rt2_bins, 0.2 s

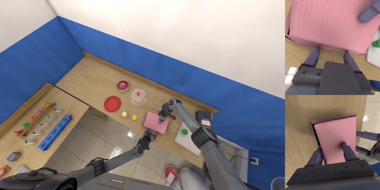R 407 -135 116, -24 4 -97, -96 17 24, 60. L 285 -76 50, 54 -34 -77, -16 -94 30, 78. Base. Head 10 66. Camera 219 10 1045, 40 7 -91, 18 -98 0

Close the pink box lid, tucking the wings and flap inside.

0 131 127 122 131 137 128 61 128 128 128 128 128 128 44 128 128 128 128 128
